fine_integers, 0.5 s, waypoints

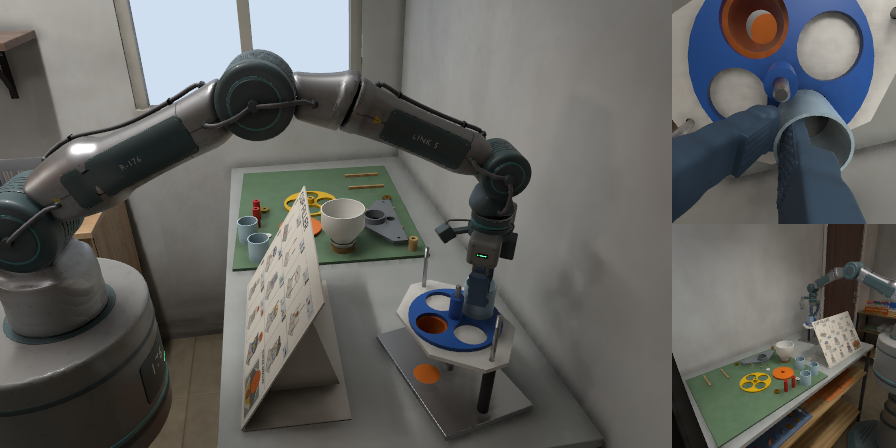R 751 -69 183, 0 1 -100, 52 85 0, 6. Base. Camera 406 -735 733, 12 86 -49, 99 -15 -1
75089,-6894,18310,-8539,-30183,-86,580,0,0,0

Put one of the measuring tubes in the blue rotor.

75098,-6836,17808,-8540,-30194,-89,336,0,-11,-1
